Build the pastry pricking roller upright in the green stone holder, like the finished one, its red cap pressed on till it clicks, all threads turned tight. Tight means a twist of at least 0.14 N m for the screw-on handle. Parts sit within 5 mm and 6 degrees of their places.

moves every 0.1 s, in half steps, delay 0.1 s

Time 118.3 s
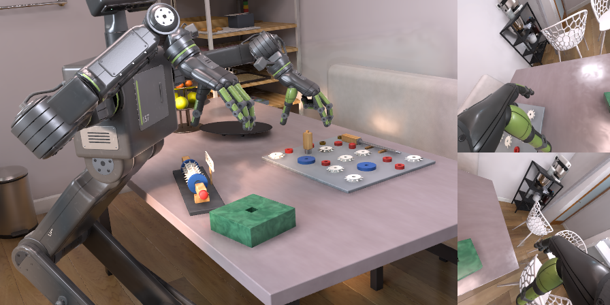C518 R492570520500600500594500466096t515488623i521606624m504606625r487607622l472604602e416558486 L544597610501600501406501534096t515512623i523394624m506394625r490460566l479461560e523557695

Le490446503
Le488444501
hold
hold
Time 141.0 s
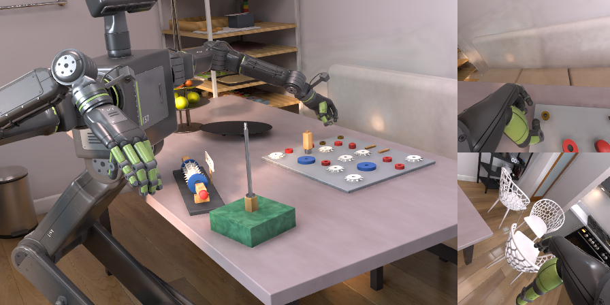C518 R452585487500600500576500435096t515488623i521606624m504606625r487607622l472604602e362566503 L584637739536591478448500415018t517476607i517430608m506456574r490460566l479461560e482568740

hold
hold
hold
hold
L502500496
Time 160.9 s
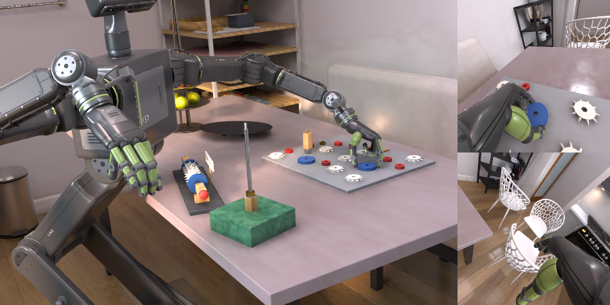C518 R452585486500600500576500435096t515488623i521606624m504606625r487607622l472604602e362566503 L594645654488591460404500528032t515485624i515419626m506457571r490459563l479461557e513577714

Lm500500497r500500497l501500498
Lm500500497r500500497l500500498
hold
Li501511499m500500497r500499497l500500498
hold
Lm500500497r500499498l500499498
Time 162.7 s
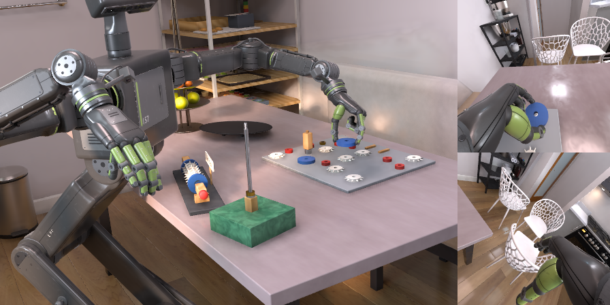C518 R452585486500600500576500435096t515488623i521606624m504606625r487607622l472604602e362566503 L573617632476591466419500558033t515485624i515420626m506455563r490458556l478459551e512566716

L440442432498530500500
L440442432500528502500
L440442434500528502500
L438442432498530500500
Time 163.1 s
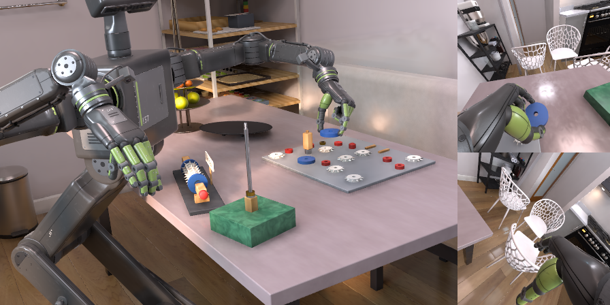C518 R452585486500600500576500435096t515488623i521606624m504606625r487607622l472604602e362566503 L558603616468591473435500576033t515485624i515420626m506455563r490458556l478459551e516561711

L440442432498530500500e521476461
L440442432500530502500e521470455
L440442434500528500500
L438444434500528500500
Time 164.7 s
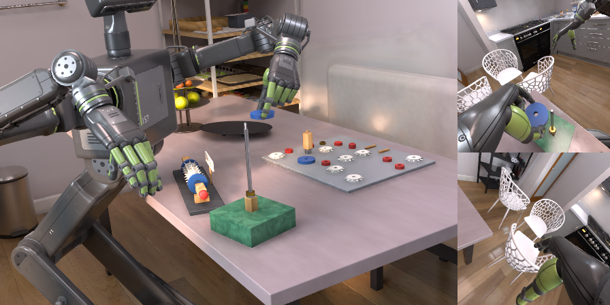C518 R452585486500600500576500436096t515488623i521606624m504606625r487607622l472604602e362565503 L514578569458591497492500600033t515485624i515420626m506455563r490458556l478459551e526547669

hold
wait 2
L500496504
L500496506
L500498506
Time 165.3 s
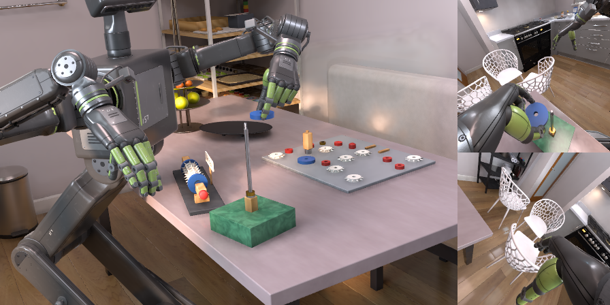C518 R452585486500600500576500435096t515488623i521606624m504606625r487607622l472604602e362566503 L514578569457590496491500600033t515485624i515420626m506455563r490458556l478459551e526548669

hold
hold
hold
L496498502
L488498501
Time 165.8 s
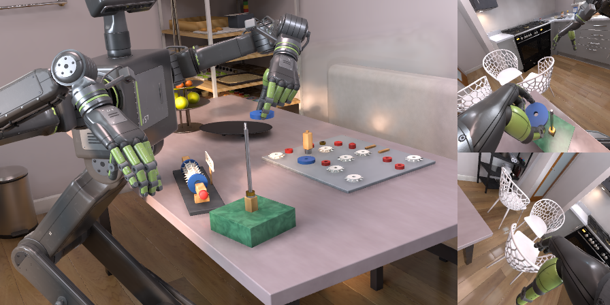C518 R452585486500600500576500435096t515488623i521606624m504606625r487607622l472604602e362566503 L514578569457590496491500600033t515485624i515420626m506455563r490458556l478459551e526548670

L476500500
L468502500
L462504498
L464504498
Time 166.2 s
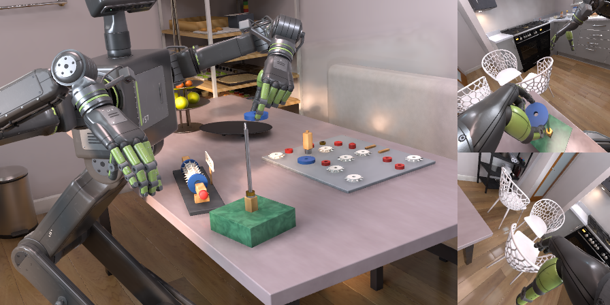C518 R452585486500600500576500435096t515488623i521606624m504606625r487607622l472604602e362566503 L510578569458590496491500600033t515485624i515420626m506455563r490458556l478459551e526547670

L474506500e496488498
L488508501e498492498
L496512502
L500518502
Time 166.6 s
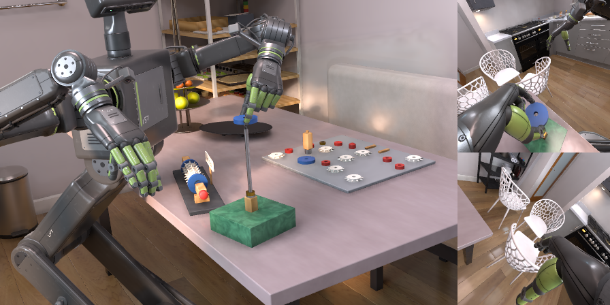C518 R452585486500600500576500435096t515488623i521606624m504606625r487607622l472604602e362566503 L504580568458591496491500600033t515485624i515420626m506455563r490458556l478459551e526546670

L500526504
L500528504
L500536502
L500548502
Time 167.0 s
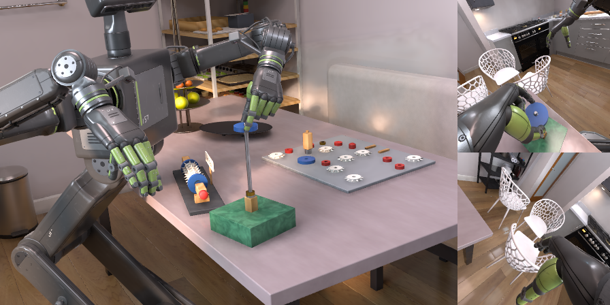C518 R452585486500600500576500436096t515488623i521606624m504606625r487607622l472604602e362565503 L504585568457590496491500600033t515485624i515420626m506455563r490458556l478459551e526548670

L500566504
L500580504e504530496
L498592502e504534494
L498596502e505544490
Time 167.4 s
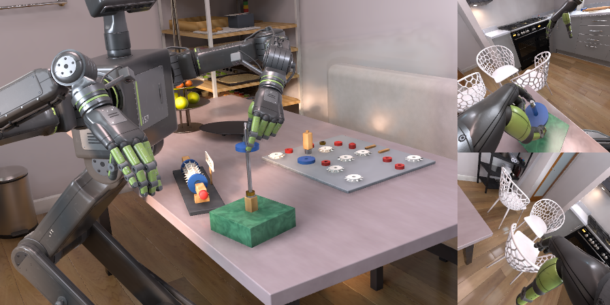C518 R452585486500600500576500435096t515488623i521606624m504606625r487607622l472604602e362566503 L504599568457590496491500600033t515485624i515420626m506455563r490458556l478459551e528555670

L500586502e504546496
L500572504500500498500
L500550502
L500532502
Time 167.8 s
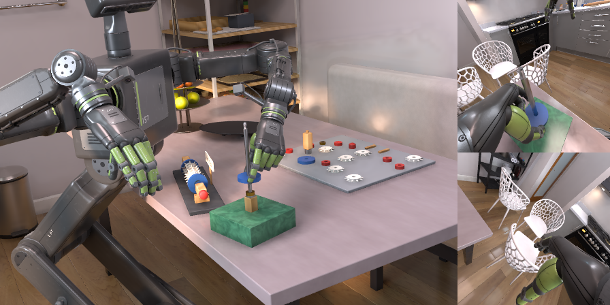C518 R452585486500600500576500436096t515488623i521606624m504606625r487607622l472604602e362566503 L504618568458591497492500600033t515485624i515420626m506455563r490458556l478459551e528564669

L500518502
L498510504t501493499i500507499
L498506502t500498500i500503500
L500502502t500501500i500499500
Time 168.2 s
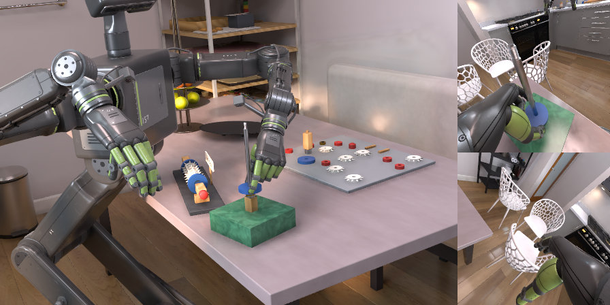C518 R452585486500600500576500435096t515488623i521606624m504606625r487607622l472604602e362566503 L504623568458591497492500600033t515485624i515420625m506455563r490458556l478459551e528567669

Lt500503500i500497500
Lt500505500i500495500
Lt500508500i500493500m500501505r500500503l500500503
Lt500506500i500496500m500502507r500501504l500501503
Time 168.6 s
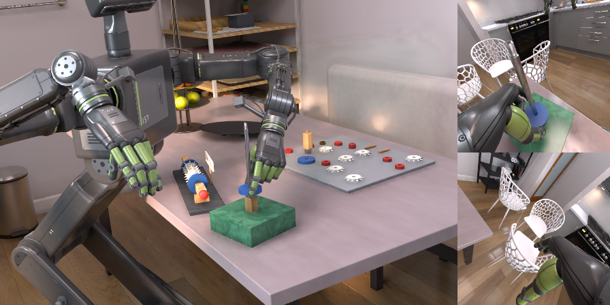C518 R452585486500600500576500435096t515488623i521606624m504606625r487607622l472604602e362566503 L504624568458591497492500600039t515489624i515415626m506455563r490458556l478459551e528567669

Lm500502507r500500505l501502506
Lt500503500i500499500m500500506r500501505
L500492502m500500505r500500503l500500503
L508484503r500500502l500500502
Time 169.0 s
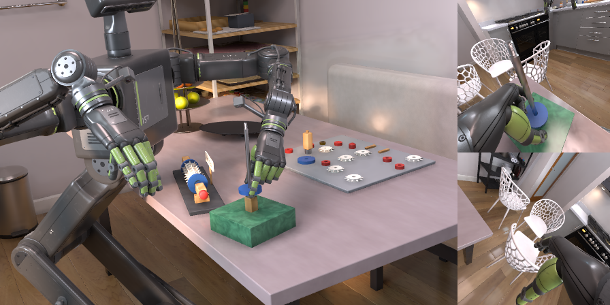C518 R452585486500600500576500435096t515488623i521606624m504606625r487607622l472604602e362566503 L504624568458591497491500600045t515494624i515412625m506457571r490458562l478461557e528567669

L526472506i500499500r500500502
L546468507
L562472508l501500501
L562482508r500501501
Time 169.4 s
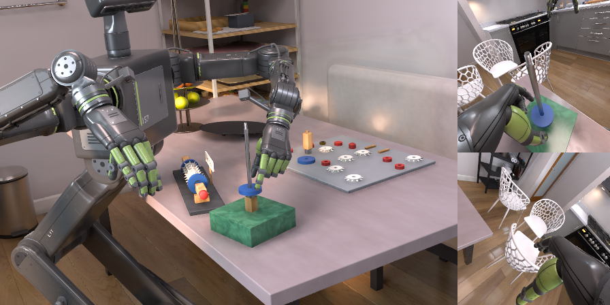C518 R452585486500600500576500435096t515488623i521606624m504606625r487607622l472604602e362566503 L509619569458591496491500600047t515496624i515411626m506457574r490459565l478461559e528566670

L544490505e500500498
L522494503
hold
hold
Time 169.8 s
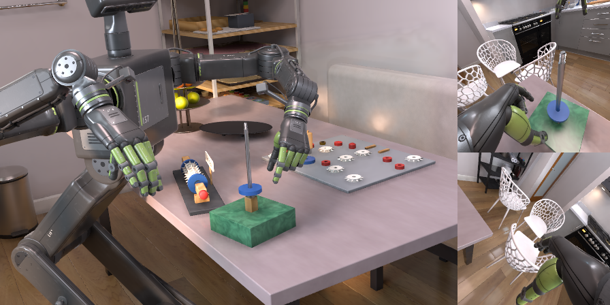C518 R452585486500600500576500435096t515488623i521606624m504606625r487607622l472604602e362566503 L519616570458591497492500600047t515496624i515411626m506457574r490460566l479461559e528567670

L500498502
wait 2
Lt500503500i500496500
Lt500509500i500490500
Lt500514500i500486499
Lt500513499i500489498
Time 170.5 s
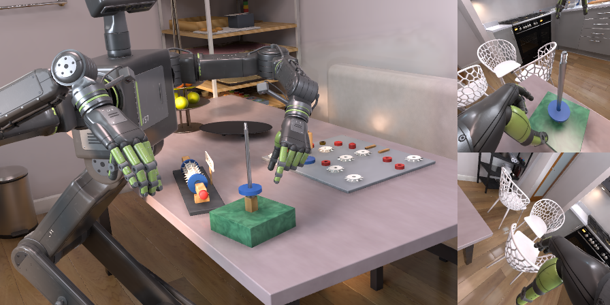C518 R452585486500600500576500435096t515488623i521606624m504606625r487607622l472604602e362566503 L519616570458591497492500600057t515502624i515403626m506457574r490460566l479461559e528567670

hold
hold
hold
hold
L504498506t500486501i500508501
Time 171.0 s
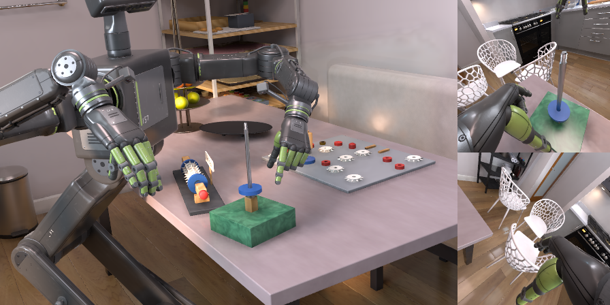C518 R452585486500600500576500435096t515488623i521606624m504606625r487607622l472604602e362566503 L519616570458591497492500600071t515512623i515395624m506457574r490460566l479461559e528567670

L511500515t500484500i500511501
L530506532t500486497i500514499
L549510551t500490492i500513491
L568512570t500495494i500508493
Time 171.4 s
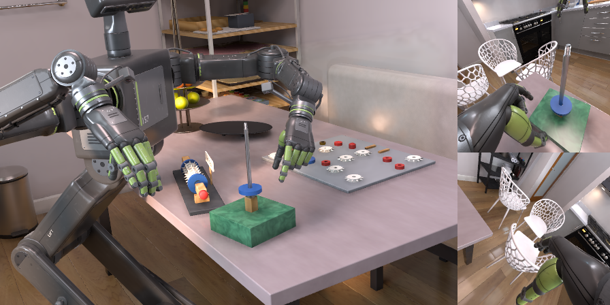C518 R452585486500600500576500435096t515488623i521606624m504606625r487607622l472604602e362566503 L524617574458591497492500600047t515495622i515410624m506457574r490460566l479461559e528568672

L579514583500498500500t500498495i500504492e493516550
L585518588500490500500t500498497i500501500e491506554
L584518590500482500500t500494498i500504500m500500499r500500499l500500499
L584516590500478500500t500498499i500502500m500499500r501500500l500501500
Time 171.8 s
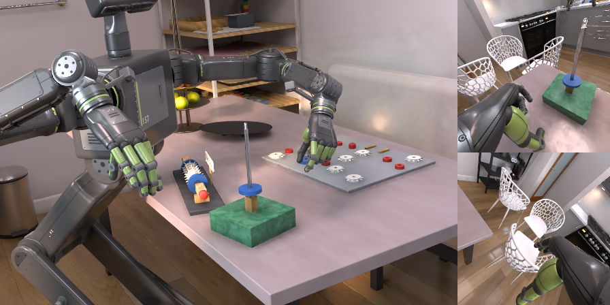C518 R452585486500600500576500435096t515488623i521606624m504606625r487607622l472604602e362566503 L543621593458591493484500599037t515489615i515417617m506457574r490460565l479461559e526572686

L584518590500476500500t500496499i501504498m500500499r500500499l500500499
L584522590500476500500t500495499i501505498m500500497r500500497l501500497
L584524590500476500500e492508526
L585528588502478500500m500500497r500500497e493508516
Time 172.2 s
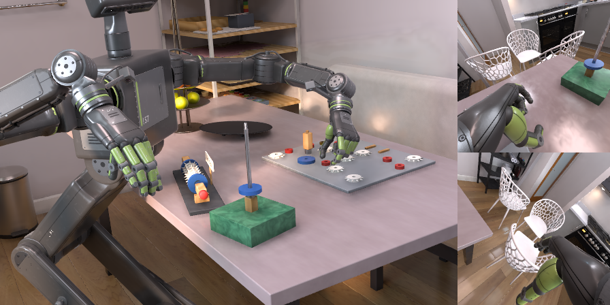C518 R452585486500600500576500435096t515488623i521606624m504606625r487607622l472604602e362566503 L559625609459590487469500595030t515484614i516422615m506456572r490460563l479461557e524575694

L583534585502478498500t500505500i499496500m500500503r500500503l500500503e493514510
L573538579500478498500t500506498i499494498l500500503e498516504
L566532568500480498500r500500502l500500502e498516496
L549528553500486500500i500498499r500500501l500500501
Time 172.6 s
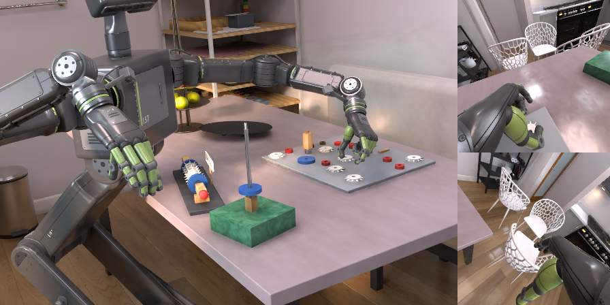C518 R452585486500600500576500435096t515488623i521606624m504606625r487607622l472604602e362566503 L578633628463591480453500588036t515488613i515418613m506456574r490460565l479461559e523578696

L534520536500492500500
L521512521
L509504511
L502500504
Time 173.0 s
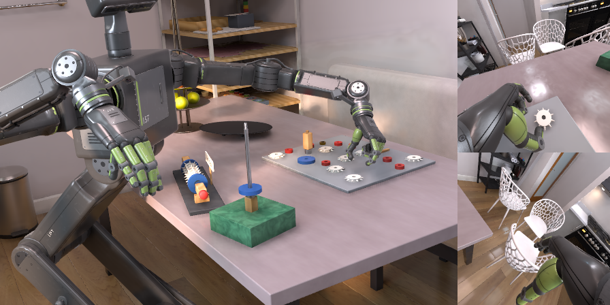C518 R452585486500600500576500435096t515488623i521606624m504606625r487607622l472604602e362566503 L584637633463590478450500586036t515489612i515418613m506456574r490460566l479461560e523580693

hold
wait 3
L496502500
L492506497
L484516493
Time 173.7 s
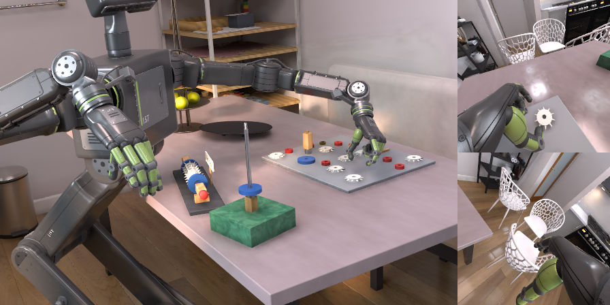C518 R452585486500600500576500435096t515488623i521606624m504606625r487607622l472604602e362566503 L583637633463591479450500586036t515489612i515418613m506456574r490460566l479461560e523581693

L479524491
L480530493
L486532495
L494530498
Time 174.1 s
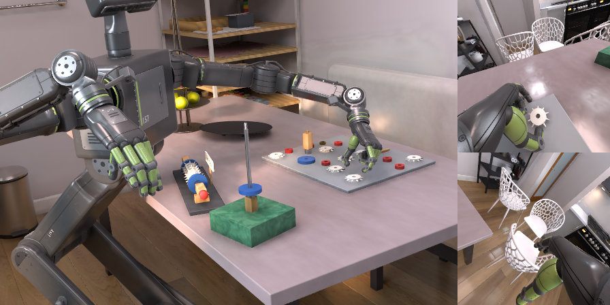C518 R452585486500600500576500435096t515488623i521606624m504606625r487607622l472604602e362566503 L580642631463591479450500586036t515489612i515418613m506456574r490460566l479461560e522583695

L498522500
L500514502
Lt501495495i501505494
L498504500
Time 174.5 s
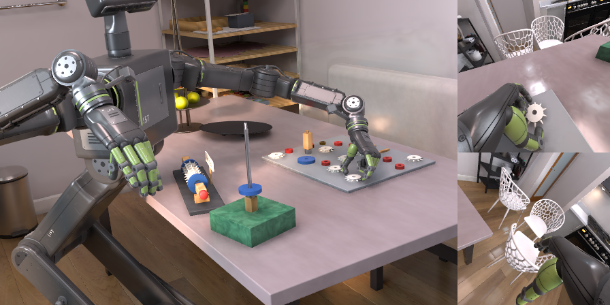C518 R452585486500600500576500435096t515488623i521606624m504606625r487607622l472604602e362566503 L579647631463591479450500586036t515489612i515418613m506456574r490460566l479461560e522586694

L496508500t501496496i501504496
L496508500t500496498i500504499
L498502500t500495499i500505500
Li501505500
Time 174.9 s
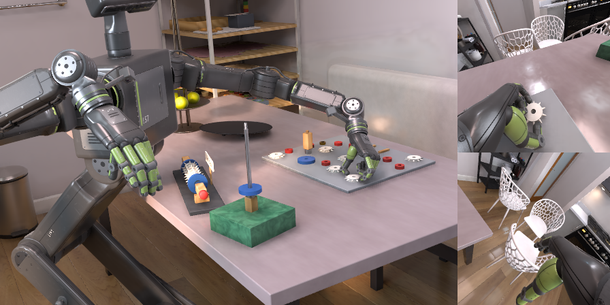C518 R452585486500600500576500435096t515488623i521606624m504606625r487607622l472604602e362566503 L579649631463591479450500586028t516483607i516424608m506456574r490460566l479461560e521587694

Lt501496500i501505500
Li501505500
Lt500502500i500501500
Lt500500499i500502499m500500499r500500499l500500499
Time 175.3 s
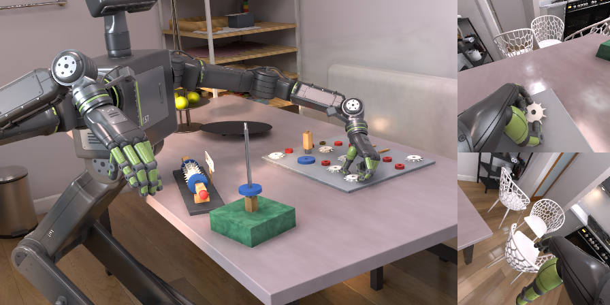C518 R452585486500600500576500435096t515488623i521606624m504606625r487607622l472604602e362566503 L579649631463591479450500586022t516480607i517429608m506456574r490460566l479461560e521587694

Lt500497499i500503498m500500497r500500497l501500497
hold
Lt500496499i500504499m500500497r500500497l501499497
Li501505499m500500497r500500497l501500498
L500492502m500500497l500500498
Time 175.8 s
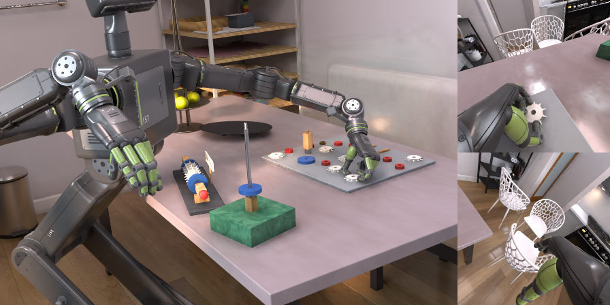C518 R452585486500600500576500435096t515488623i521606624m504606625r487607622l472604602e362566503 L579649631463591479450500586021t516479606i517429607m506456571r490460563l479461556e521587694

L498482500m500500497r500500497l500500498
L494458496500502500500t500497499m500500497l500499498e501472514
L487434489500504500500e501460522
L468418472500508500500m500499498r500499499l500499499e498456526
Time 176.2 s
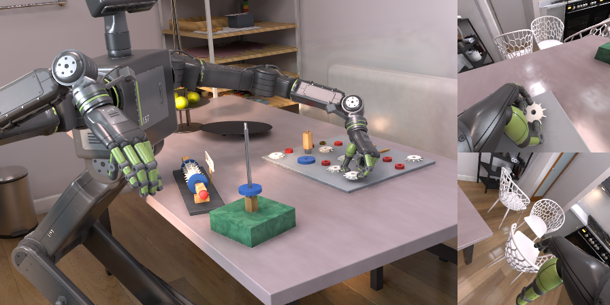C518 R452585486500600500576500435096t515488623i521606624m504606625r487607622l472604602e362566503 L578645630463591479450500587020t516478606i517430608m506456567r490460559l479460554e522584695

L449416453500512500500e499456522
L438416440500514500500
L434420438500514502500m500500499r499499499l500499499
L432422438500514502500
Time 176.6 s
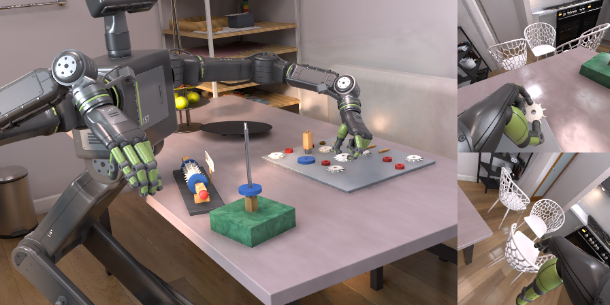C518 R452585486500600500576500435096t515488623i521606624m504606625r487607622l472604602e362566503 L569628621462591482457500590021t516478607i517429608m506455565r490459558l479459553e521575700

L432422438500514500500
L432420436498514500500e509464485
L432420436498514500500e509462479
L432422436500514502500e512462469
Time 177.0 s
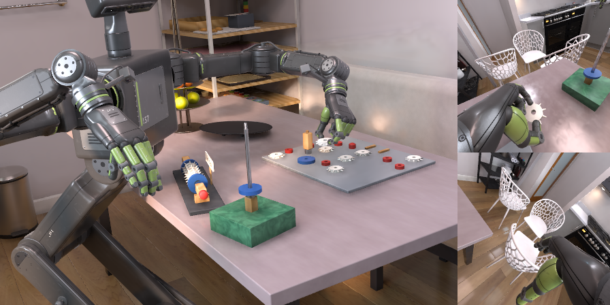C518 R452585486500600500576500435096t515488623i521606624m504606625r487607622l472604602e362566503 L554611608461591486466500594021t516478607i517429608m506455564r490458558l478458552e522567699

L432422438500516502500e510460467
L434422438498516500500e511462461
L432424438500514500500e509462456
L428428433500514502500e510460444
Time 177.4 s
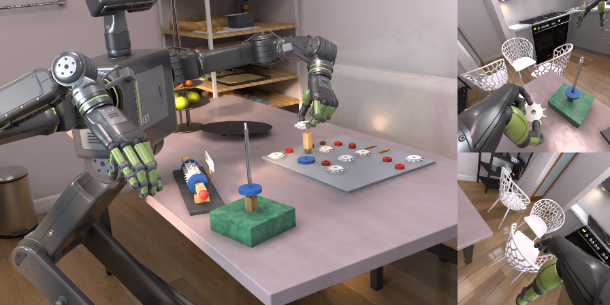C518 R452585486500600500576500435096t515488623i521606624m504606625r487607622l472604602e362566503 L539595594459591490477500597021t516478607i517429608m506455564r490458558l478458552e525559691

L426436431498514502500e508462442
L424454429498514500500e506470440
L424472431500512500500e504476438
L435490444500508500500e503488446
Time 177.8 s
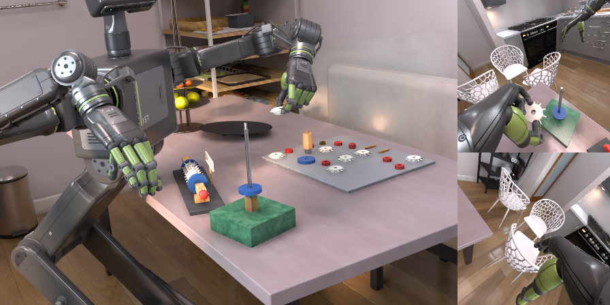C518 R452585486500600500576500435096t515488623i521606624m504606625r487607622l472604602e362566503 L521581577458591495488500599021t516478607i517429608m506455564r490458558l478458552e526550676

L453500459498504500500e500490464
L471504476
L487502489
hold
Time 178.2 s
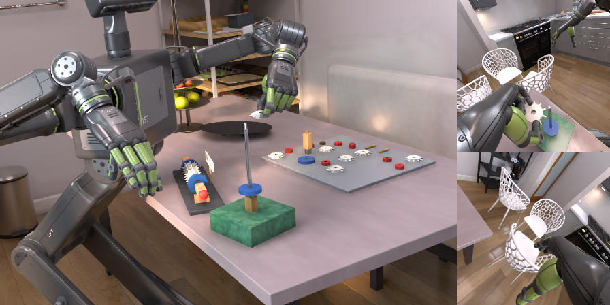C518 R452585486500600500576500436096t515488623i521606624m504606625r487607622l472604602e362566503 L512581569458591496491500600021t516478607i517429608m506455564r490458558l478458552e526548670

hold
hold
L494498502
L488500501
L478500499
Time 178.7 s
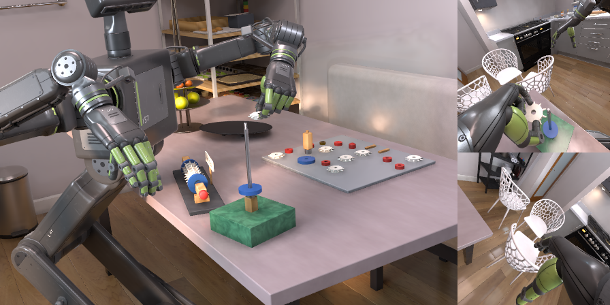C518 R452585486500600500576500436096t515488623i521606624m504606625r487607622l472604602e362566503 L511582569458591496491500600021t516478607i517429608m506455564r490458558l478458552e526548670

L470500496
L464502496
L466504496
L476504498
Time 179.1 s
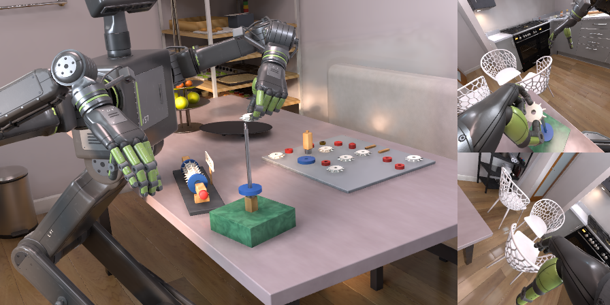C518 R452585486500600500576500435096t515488623i521606624m504606625r487607622l472604602e362566503 L505582568458591496491500600021t516478607i517429608m506455564r490458558l478458552e526547669

L488506501
L496514502
L500520502
L500526502
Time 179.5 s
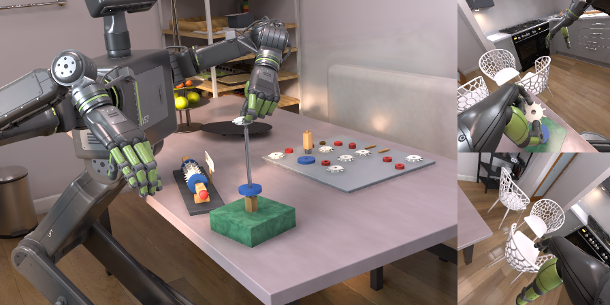C518 R452585486500600500576500435096t515488623i521606624m504606625r487607622l472604602e362566503 L503584567458591496491500600021t517478606i517429608m506455564r490458558l478458552e526547669

L500532502
L500538502e502512496
L500548504
L500564504
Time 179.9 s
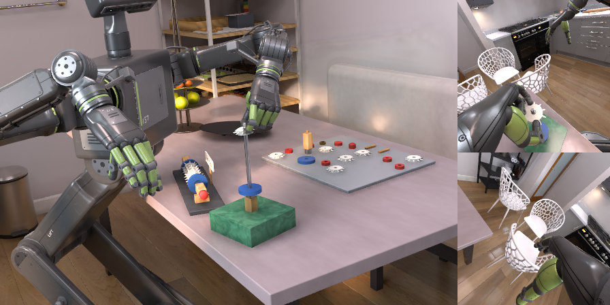C518 R452585486500600500576500435096t515488623i521606624m504606625r487607622l472604602e362566503 L503591567458591496491500600020t517478606i517429608m506455564r490458558l478458552e527550669

L500578502
L500592502e506546494
Re500500500 L498596502500502500500e505544492
L498582502
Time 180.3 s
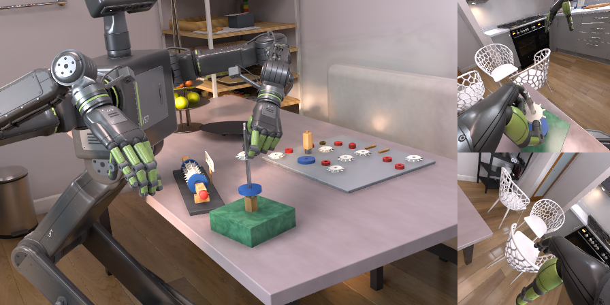C518 R452585486500600500576500436096t515488623i521606624m504606625r487607622l472604602e362565503 L503608567458591496491500600020t517478606i517430608m506455564r490458558l478458552e528559669

L498562502500500500500
L498540502
L500530504t500498499i500503499r500499500
L500516504t500499500i500501500r500499500
